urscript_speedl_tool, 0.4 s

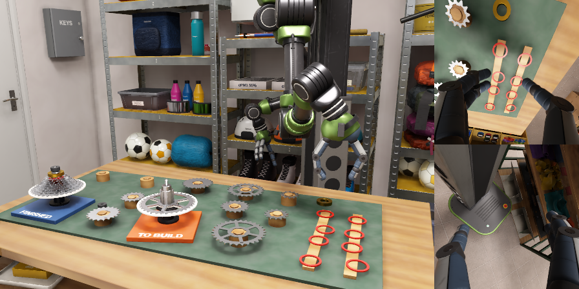R 219 508 1703, 8 82 -56, -58 -42 -70, 126, tips 0 -75 146, 12 74 147, -12 74 147. L 293 310 910, -1 100 -3, 97 0 -25, 53, tips 0 35 145, 12 -35 146, -12 -35 147. Base. Camera 1352, 0 24 97, 100 2 0

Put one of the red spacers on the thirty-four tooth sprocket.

speedl(in_tool([0.000, 0.000, 0.000, 0.00, 0.00, 0.00]), a=5) # right
rq_move(0) # right
set_thumb([0.000, 0.000, 0.000]) # right
set_index([0.000, 0.000, 0.000]) # right
set_middle([0.000, 0.000, 0.000]) # right
speedl(in_tool([0.021, 0.100, 0.177, 0.04, 0.04, -0.21]), a=5) # left
rq_move(149) # left
set_thumb([0.000, 0.000, 0.000]) # left
set_index([0.000, 0.000, 0.000]) # left
set_middle([0.000, 0.000, 0.000]) # left
set_base([0.000, 0.000, 0.000])
